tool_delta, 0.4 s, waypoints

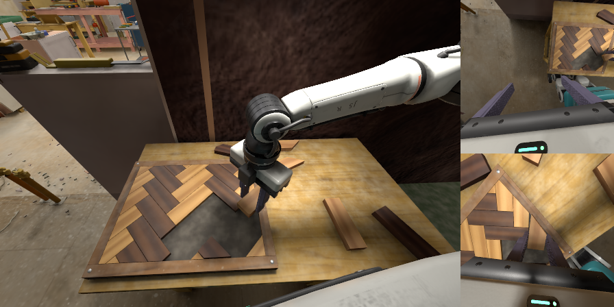R 59 410 223, 0 100 -1, 67 -1 -74, 45. L -436 40 110, 0 100 0, 97 0 24, 128. Base. Head -14 46. Camera 489, 0 72 70, 100 0 0

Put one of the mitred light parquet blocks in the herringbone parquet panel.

R497497523500500490490 L500500500
